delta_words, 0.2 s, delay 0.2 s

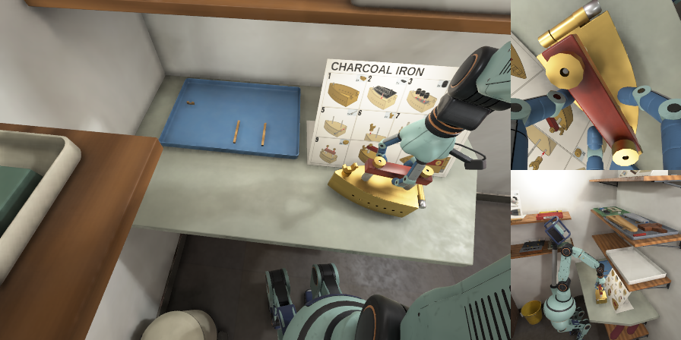R 344 460 283, 0 100 1, -96 0 -27, 51, tips 0 -33 146, 30 18 147, -28 15 146. Base. Head -7 59. Camera 597, 0 86 52, 100 0 0

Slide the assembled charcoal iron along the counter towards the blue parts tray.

R down 15 away 1 open 2t500499500i500500500m499502501 B500500500
